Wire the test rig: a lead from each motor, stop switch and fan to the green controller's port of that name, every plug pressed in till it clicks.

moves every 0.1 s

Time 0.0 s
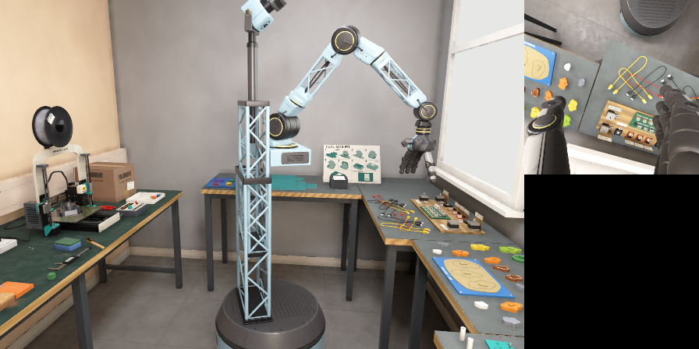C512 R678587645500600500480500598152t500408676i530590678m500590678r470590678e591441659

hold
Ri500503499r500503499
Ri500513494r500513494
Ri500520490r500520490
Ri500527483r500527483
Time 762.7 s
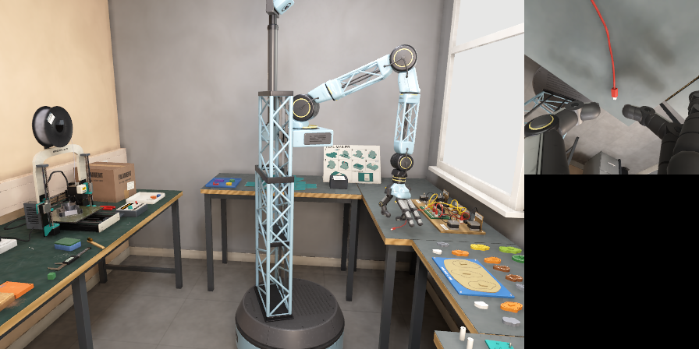C512 R657645659487599495553503415031t500472658i530624657m500526660r470624657e660461671

R504495503493495523500t500501499i500499501m500497498r500499501
R503495504488494521500t500498500i500501500m500499500r500501500e521516543
R503495504484493519500t500499500m500498500e522521548
R503495503480493516500t500503500m500497501e521524553
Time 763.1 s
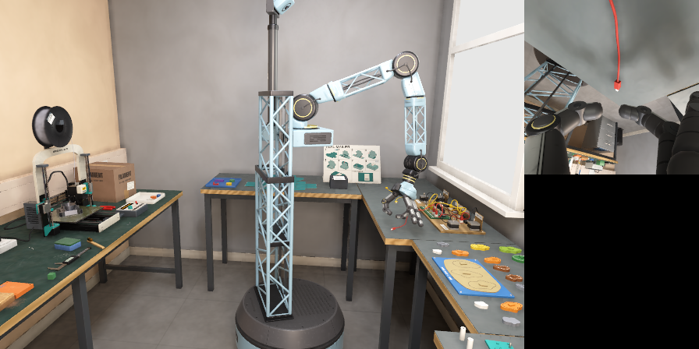C512 R658643660459589478558507419024t500474658i530625657m500521660r470625657e667467686

R502496503476492513500t500505500e519526556
R502498504476491509500t500502499m500498499r500499501e516528555
R502504503480492506500t500504498i500498501m500493497r500495504e514531551
R501507501487495503500t500502500i500502498m500499500r500499500e510527539
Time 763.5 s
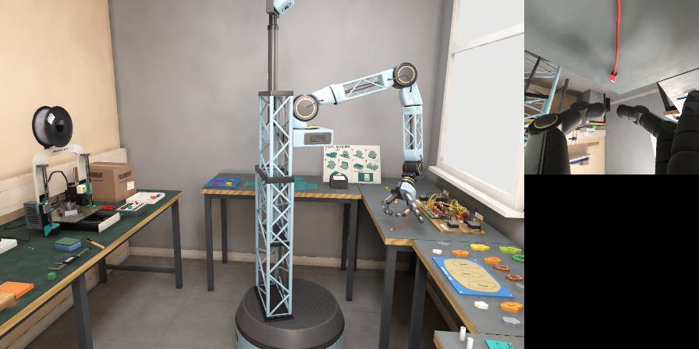C512 R659642660452571448566491426016t500478657i530622660m500517659r470624658e673479707

R500505501t500501500i500502498m500499500r500500499
R500501500498499501500t500501501i500505496m500503502r500503497
Ri500505496r500502499
Rr500501500
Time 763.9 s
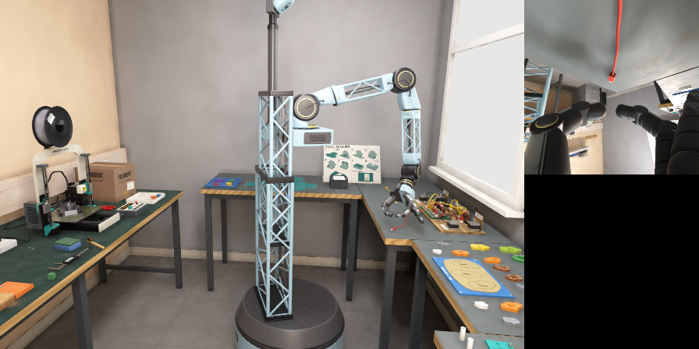C512 R659643660452567444568488428014t500479658i530623658m500517660r470625656e675482712

R500505500i500501499
R500515499i500501499
R502523499i500502498
R503524499
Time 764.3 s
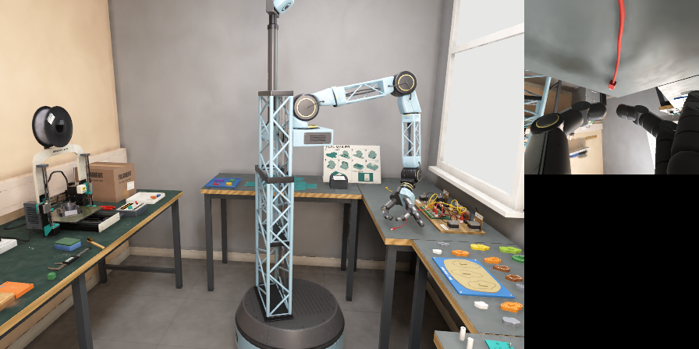C512 R659649660452567444568488428015t500480658i530623659m500518660r470624657e676488712

R502518499
R500509499
hold
hold
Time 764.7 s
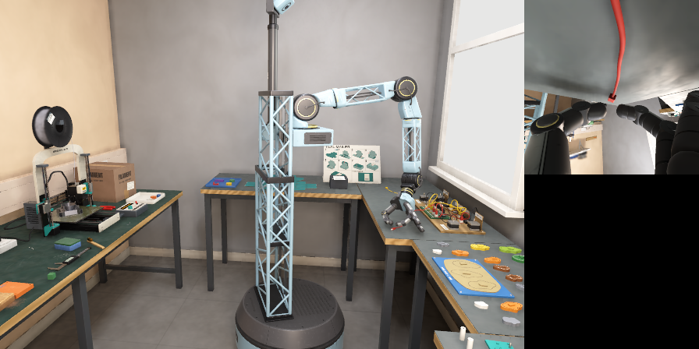C512 R659654660452567444568488428015t500480658i530623659m500518660r470624657e677493712

hold
hold
R500509498499498498500
R500517497497497497500e502516513
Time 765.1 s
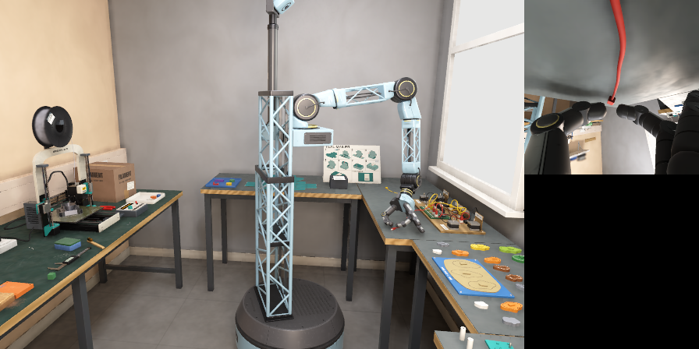C512 R659656659454567442569486429015t500480658i530623659m500518660r470624657e677494714

R500513498
R500504499499499500500
hold
Rt500499501
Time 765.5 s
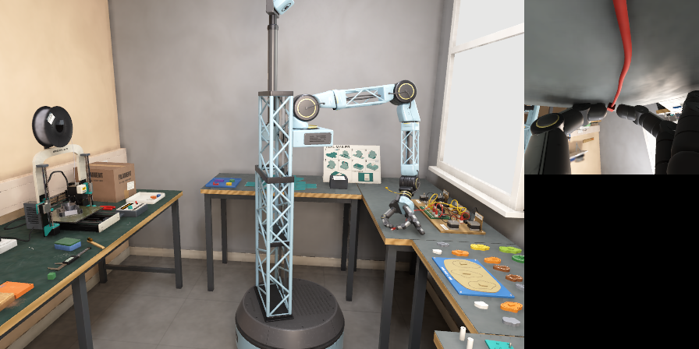C512 R659658659455567441570485430014t500480657i530623659m500518660r470624657e678497715

hold
R501501500
Rt500501501i500502498m500498500
Rt500504501m500495500
Rm500495500
